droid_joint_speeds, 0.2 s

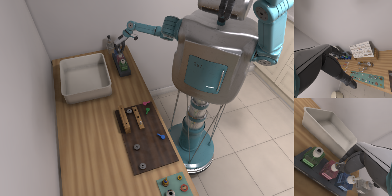R joints -47 15 87 77 82 -60 -53, -90 -694 140, 4 -6 -100, 74 -67 7, 1, tips 16 34 124, 16 55 126, 7 45 66. L joints 153 -9 -60 18 66 -110 26, 415 60 867, 19 0 -98, -98 0 -19, 96, tips 15 12 123, 21 -106 124, 4 -106 125. Torso joints 435. Base. Camera 1007 134 1133, -59 -31 -75, -47 88 0

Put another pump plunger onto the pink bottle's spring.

[0.00, 0.00, 0.00, 0.00, 0.00, 0.00, 0.00, 0.92, -0.001, -0.025, 0.000, -0.005, 0.028, -0.001, 0.000, 0.000, 0.007, 0.00, -0.01, 0.00, -0.01, 0.00, 0.00, 0.00, 0.00, 0.000, 0.000, 0.000, 0.000, 0.000, 0.000, 0.000, 0.000, 0.000, 0.000, 0.000, 0.000, 0.00]
